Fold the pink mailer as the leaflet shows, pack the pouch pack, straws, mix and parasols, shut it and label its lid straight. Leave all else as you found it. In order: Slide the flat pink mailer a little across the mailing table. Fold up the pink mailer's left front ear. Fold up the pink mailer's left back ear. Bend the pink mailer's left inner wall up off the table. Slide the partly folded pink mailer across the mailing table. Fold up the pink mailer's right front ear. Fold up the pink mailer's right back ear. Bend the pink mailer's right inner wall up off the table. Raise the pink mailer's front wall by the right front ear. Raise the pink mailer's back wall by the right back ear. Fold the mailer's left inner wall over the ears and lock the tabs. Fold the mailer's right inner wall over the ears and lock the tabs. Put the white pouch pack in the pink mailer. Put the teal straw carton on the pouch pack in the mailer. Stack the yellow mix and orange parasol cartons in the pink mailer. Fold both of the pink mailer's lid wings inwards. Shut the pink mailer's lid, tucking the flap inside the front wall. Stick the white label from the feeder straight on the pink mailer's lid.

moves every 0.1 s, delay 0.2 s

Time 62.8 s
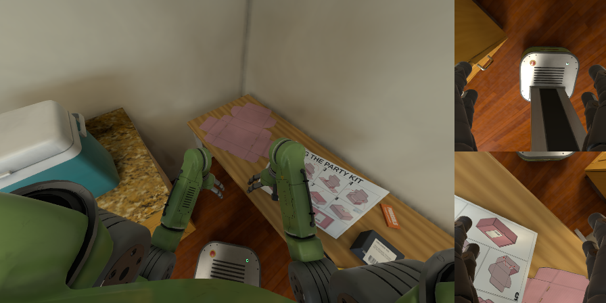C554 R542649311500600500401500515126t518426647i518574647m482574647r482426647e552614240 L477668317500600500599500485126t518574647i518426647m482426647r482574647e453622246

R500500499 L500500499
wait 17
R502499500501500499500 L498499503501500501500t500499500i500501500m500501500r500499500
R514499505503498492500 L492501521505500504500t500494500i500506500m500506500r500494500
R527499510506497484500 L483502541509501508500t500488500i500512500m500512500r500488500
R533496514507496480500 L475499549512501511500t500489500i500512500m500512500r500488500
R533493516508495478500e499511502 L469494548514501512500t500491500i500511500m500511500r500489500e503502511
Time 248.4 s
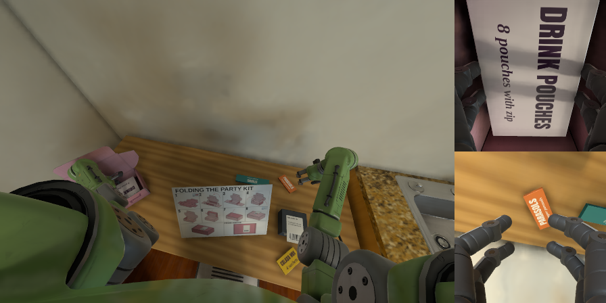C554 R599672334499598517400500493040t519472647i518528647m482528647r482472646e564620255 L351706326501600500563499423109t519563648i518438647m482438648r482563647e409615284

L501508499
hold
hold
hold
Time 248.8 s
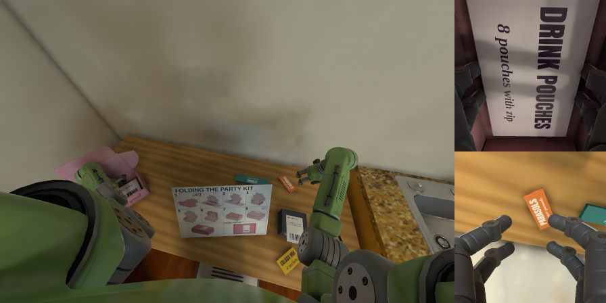C554 R599672334499598517400500493040t519472647i518528647m482528647r482472646e564620255 L351711326500600500563500423109t519563648i518438647m482438648r482563647e408616285

Lt500497500i500507501m500507501r500491501
Lt500499500i500500501m500500501r500500501
Lt500501500i500499500m500499500r500501500
Lt500501500i500499500m500499500r500501500
Lt500502500i500499500m500499500r500502500
Lt500502500i500498500m500498500r500502500
Lt500502500i500498500
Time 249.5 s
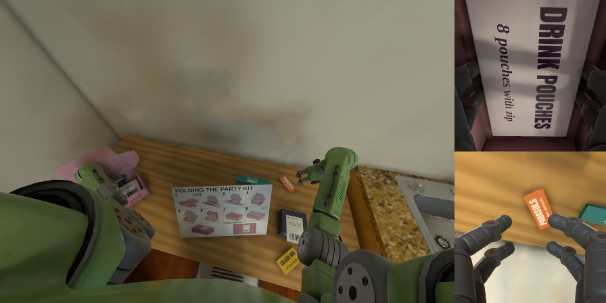C554 R599672334499598517400500493040t519472647i518528647m482528647r482472646e564620256 L351711326500600500563500423117t519567647i518435647m482435648r482567647e408616284

hold
Lr500499500
hold
L500498499
L500496499
L501487499
L501474499
L501465499t500501500i500499500m500499500r500501500
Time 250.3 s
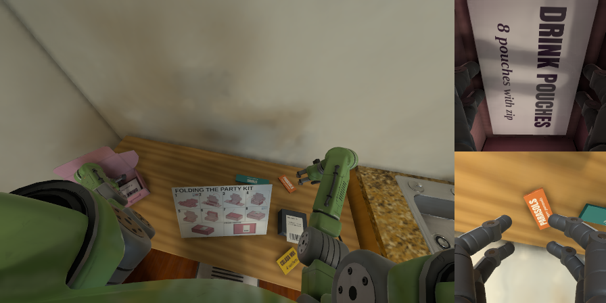C554 R599672334499598517400500493040t519472647i518528647m482528647r482472646e564620255 L351708326500600500563500423117t519568647i518434647m482434648r482566647e409616284

L501462498
L502462497i500499500m500499500
L503463496i500499500m500499500r500501500
L503472496i500499499m500499499
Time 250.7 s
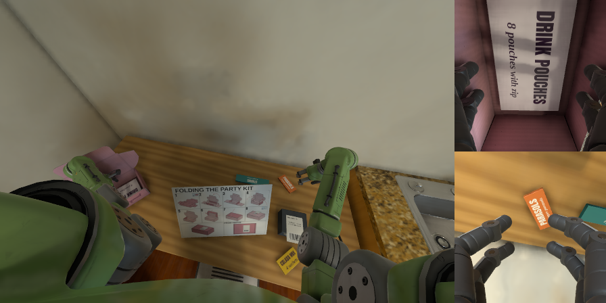C554 R599672334499598517400500493040t519472647i518528647m482528647r482472646e563620256 L351693326500600500563501423120t519569647i518433647m482433647r482567647e412612281

L502486497m500499499
Lt500500499
Li500499500m500499500
hold
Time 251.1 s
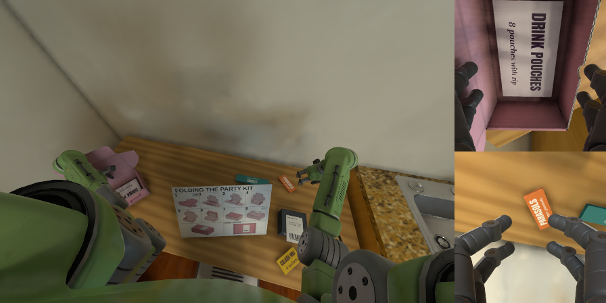C554 R599672334499598517400500493040t519472647i518528647m482528647r482472646e563620256 L352686325500600500563500423120t519569647i518432647m482432647r482568647e414610280

L506491500500501500500t500494500i500506500m500506500r500496499
L517478503500503500500t500489500i500512500m500512500r500490499
L532477507500505500500t500488500i500512500m500511500r500489499e522499495
L548488512500507500500t500491500i500511500m500511500r500488500e530506494
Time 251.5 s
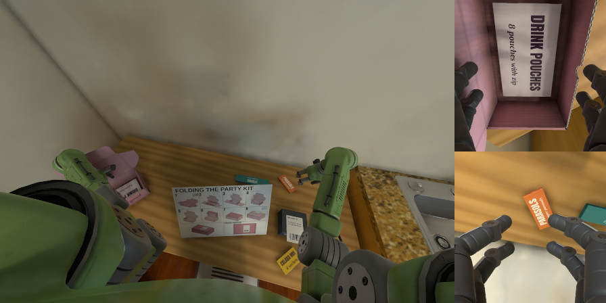C554 R599672334499598517400500493040t519472647i518528647m482528647r482472646e564620255 L355682326500600500562500421110t519563647i518438647m482438647r482563647e417609279

L557499515500509500500t500495500i500505500m500510500r500489500
L559503516500510499500t500496500i500505500m500504500r500494500
L559503516500510499500t500495500i500505500m500504500r500496500
L559503515500509499500t500503500i500503500m500503500r500497500
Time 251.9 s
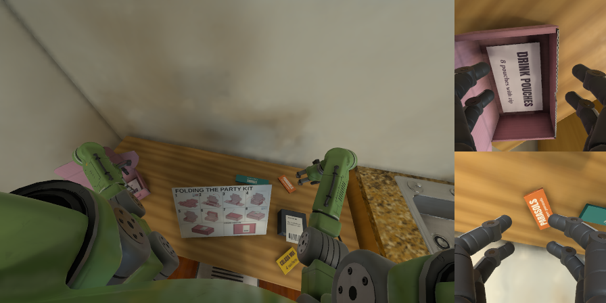C554 R599673334499598517400500493040t519472647i518528647m482528647r482472646e563621256 L377680333499600500552501414091t519554647i518447647m482449647r482550646e430612276

L559503513500509499500t500499501i500509500m500511500r500490500
L560503512500508499500t500498500i500502500m500501500r500499500
Re500499501 L560503512500508499500i500504500m500503500r500498500e521509493
Re500498501 L560502512500508499500t500496500i500498500m500496500r500504500e518510494
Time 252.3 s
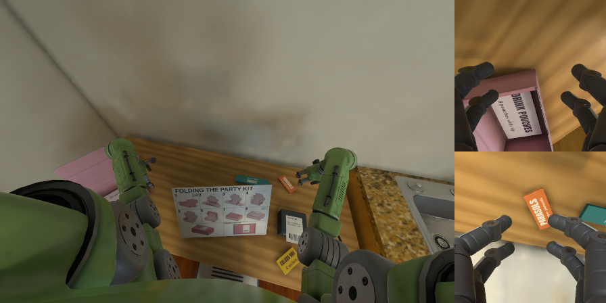C554 R599673334499598517400500493040t519472647i518528647m482528647r482472646e563621255 L402681339499600500540500408082t519552647i518454647m482456647r482544646e442613273

L561503511500507499500t500498500i500498500
L561503510500507499500
L560503509500508499500
L560502509500508499500
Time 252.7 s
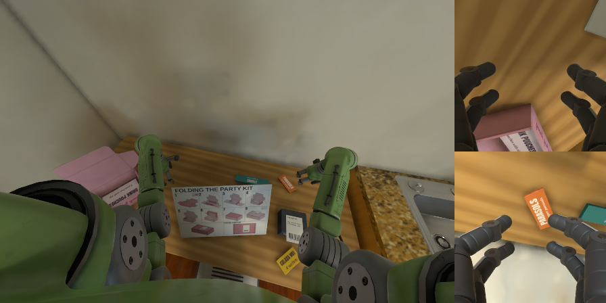C554 R599672334499598517400500493040t519472647i518528647m482528647r482472646e563619255 L428682345499600500529500404080t519549647i518452647m482452647r482548646e449615270

L561503508500507499500
L561503507500507499500
L560503506500507499500
L561502506500507499500
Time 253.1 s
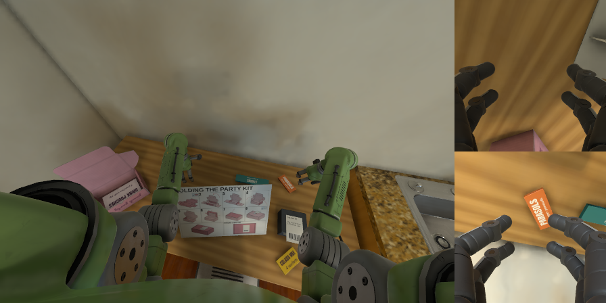C554 R599673334499598517400500493040t519472647i518528647m482528647r482472646e563619256 L454683349499600500518500402080t519549647i518452647m482452647r482548646e455614272

L561502505500507499500
L560502504500507499500
L560502503501507499500
L561502502501508499500
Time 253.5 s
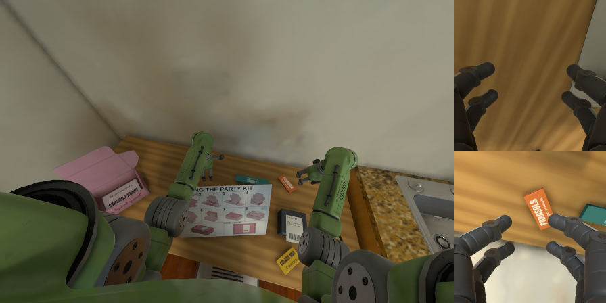C554 R599673334499598517400500493040t519472647i518528647m482528647r482472646e563619255 L480684351499600499508499400080t519549647i518452647m482452647r482548646e461614277

L560502500500508499500
L560502499500508498500
L560502498500509498500
L560502497500509499500
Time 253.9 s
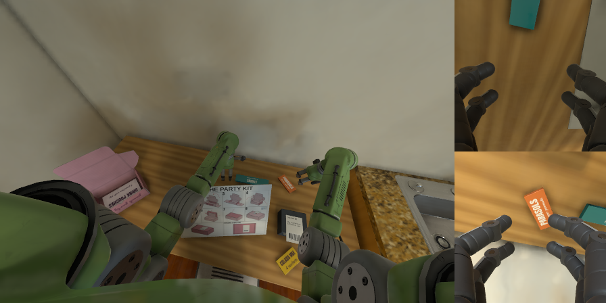C554 R599673334499598517400500493040t519472647i518528647m482528647r482472646e563619255 L506685352499600500496500400080t519549647i518452647m482452647r482548646e472612284

L560502497500509499500
L560502497501509499500
L546501497501507499500
L522499498
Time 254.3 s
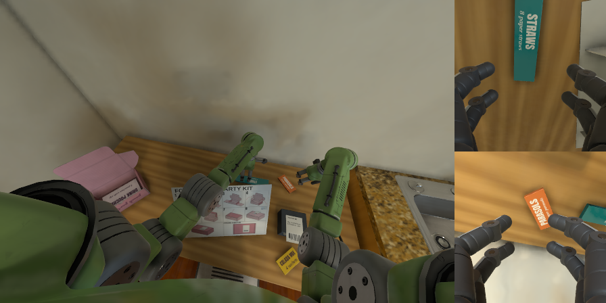C554 R598673334499598517400500493040t519472647i518528647m482528647r482472646e563619255 L533687351499600500483500402080t519549647i518452647m482452647r482548646e486609292

hold
hold
hold
hold
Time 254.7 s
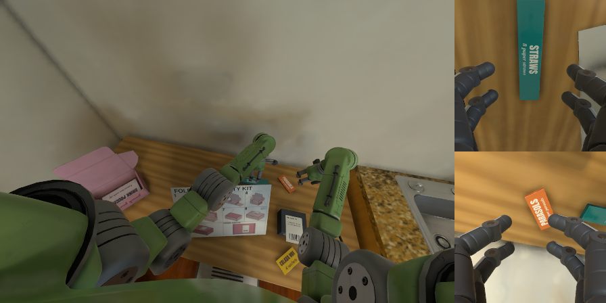C554 R598673334499598517400500493040t519472647i518528647m482528647r482472646e562619255 L538687351500600500480500402080t519549647i518452647m482452647r482548646e490607293

hold
L498500500
hold
hold
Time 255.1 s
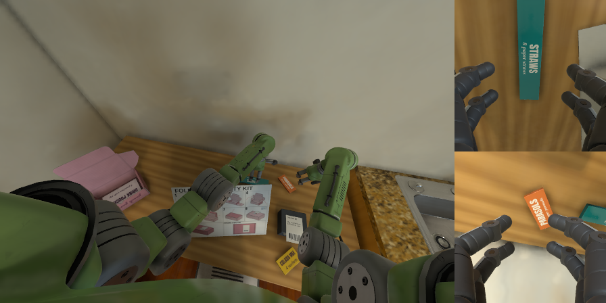C554 R598673334499598517400500493040t519472647i518528647m482528647r482472646e562619255 L538687351500600500480500402080t519549647i518452647m482452647r482548646e490608293

hold
L499521499t500494500i500505500m500505500r500494500
L499543499t500488500i500511500m500511500r500489500
L499549499i500512500m500511500r500488500
L499543500t500490500i500512500m500512500r500488500
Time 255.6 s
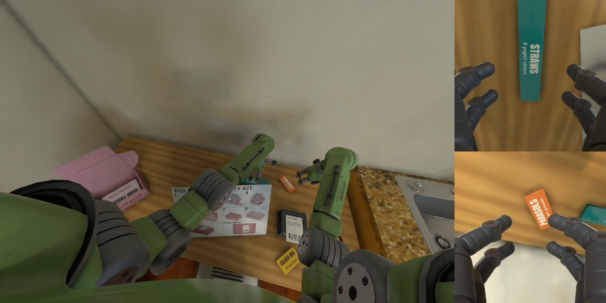C554 R598672334499598517400500493040t519472647i518528647m482528647r482472646e563619255 L538693351500600500480500402076t519546647i518454647m482454647r482546646e491610295

L499533500t500489500i500512500m500512500r500488500
L499522499t500488500i500512500m500512500r500488500
L499510499t500487500i500512500m500513500r500488500
Lt500499499i500502499m500502499r500498499
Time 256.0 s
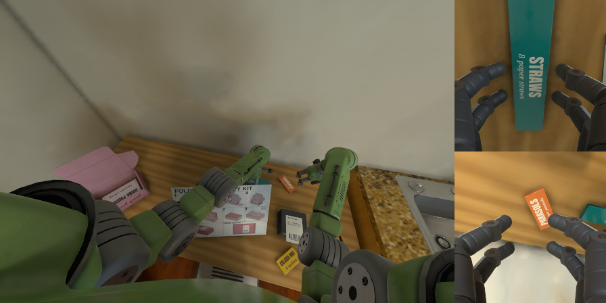C554 R598673334499598517400500493040t519472647i518528647m482528647r482472646e562619255 L538710351500600500480500402047t519531647i518468647m482468647r482531647e494614298

Lt500496498i500507498m500507498r500493498
Lt500492496i500514495m500513495r500488496
Lt500490497i500516496m500515496r500486496
Li500515496
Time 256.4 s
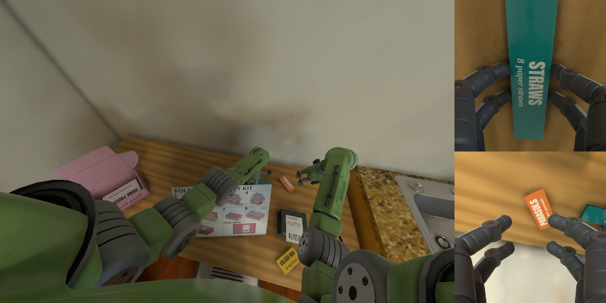C554 R598673334499598517400500493040t519472647i518528647m482528647r482472646e563619255 L538712352500600500480500402041t519528647i518471647m482471647r482528646e494614298

hold
hold
hold
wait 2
L499498499
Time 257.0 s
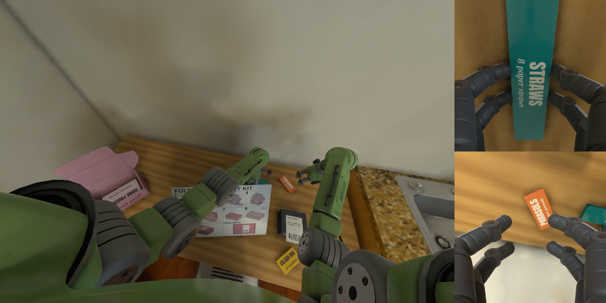C554 R598673334499598517400500493040t519472647i518528647m482528647r482472646e562619255 L538712352500600500480500402039t519528646i518472646m482472646r482528646e494614298

L499493499
L499487499
Re501499501 L498478498e493506492
L497469499e491505491
Re501503501 L492461499500499500500e489499491
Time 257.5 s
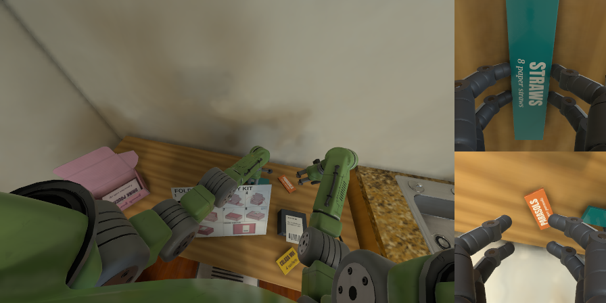C554 R598673334499598517400500493040t519472647i518528647m482528647r482472646e562619255 L538706351500600500480500402039t519528646i518472646m482472646r482528646e492615296

L483459500500498500500
L464473500499495500500
L447487501499492500500
L439495501499491501500
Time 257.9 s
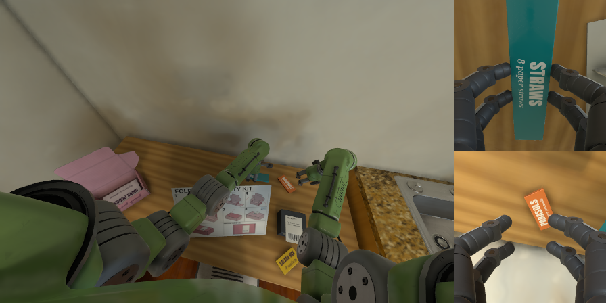C554 R598674334499598517400500493040t519472647i518528647m482528647r482472646e562621255 L530693352501600501484501401039t519528646i518472646m482472646r482528646e484616290

L437497502500491501500
L437497501500491501500
L438497500499491501500
L438497498499492501500
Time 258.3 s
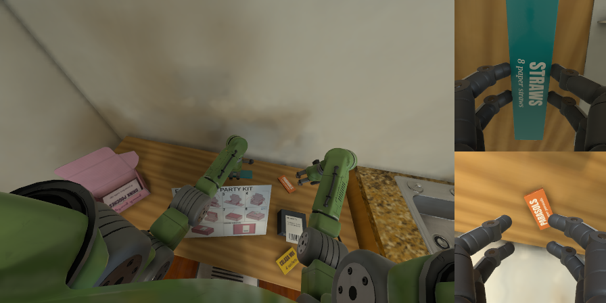C554 R599674334499598517400500493040t519472647i518528647m482528647r482472646e563621255 L504691352501600500497500400039t519528646i518472646m482472646r482528646e470619283

L438497497500492500500
L439497495500492500500
L438497494500493501500
L438497494500493501500
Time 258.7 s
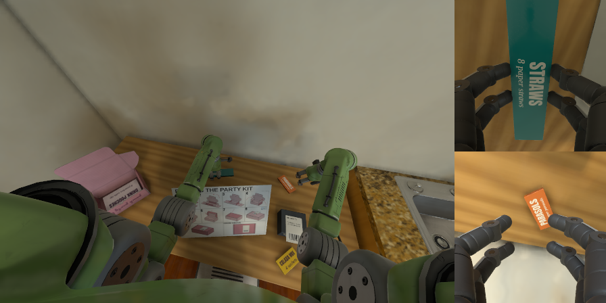C554 R599674334499598517400500493040t519472647i518528647m482528647r482472646e563621255 L478689351501600500509500400039t519528646i518472646m482472646r482528646e460620276

L439497493500493501500
L439498492500493501500e487503493
L439497492500493501500e487503496
L439497491499493501500e488502498
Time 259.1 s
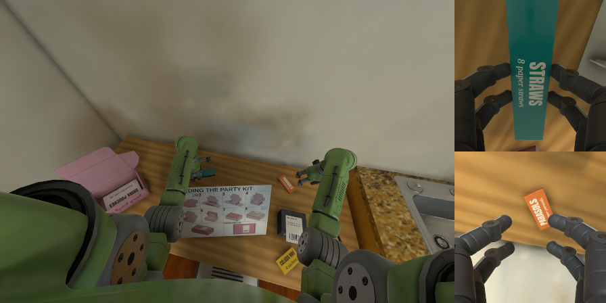C554 R599673334499598517400500493040t519472647i518528647m482528647r482472646e563621256 L451688349501600500520500402039t519528646i518472646m482472646r482528646e454621271

L440497490500493501500e487501500
L440497488500493501500e487500501
Re500499501 L439497488500492501500e485500504
L439497487500492501500e483500506
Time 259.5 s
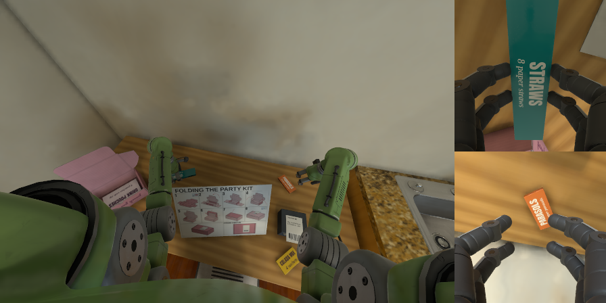C554 R599673334499598517400500493040t519472647i518528647m482528647r482472646e563621256 L425686344501600500530500405039t519528646i518472646m482472646r482528646e448621270

Re500499501 L440497487500493501500e482499508
L440496487500492501500
L441496486500492501500
L441496485500492501500
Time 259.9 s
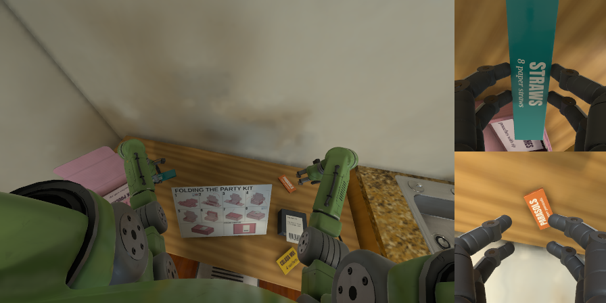C554 R599672334499598517400500493040t519472647i518528647m482528647r482472646e563620256 L399684339501600500541500409039t519528646i518472646m482472646r482528646e440620273

L441496484499491501500
L441496483500490501500
L441496483500490501500
L441496483500490501500
